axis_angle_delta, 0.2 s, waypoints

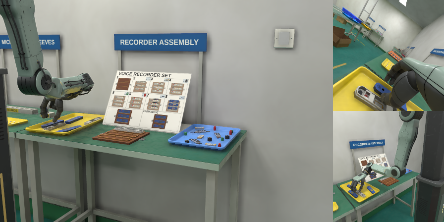R 464 236 57, -4 32 -95, -10 94 33, 36, tips 19 29 149, 30 83 150, 8 84 150, -13 48 80. Base. Camera -740 -928 399, 90 40 -19, 41 -91 1

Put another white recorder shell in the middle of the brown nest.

position: 0.0 0.0 0.0; rotation: 0.82 -0.54 0.17 0.3; gripper: 3.5; thumb: 0.0 0.1 0.0; index: 0.0 0.0 0.0; middle: 0.0 0.0 0.0; ring: 0.0 0.0 0.0
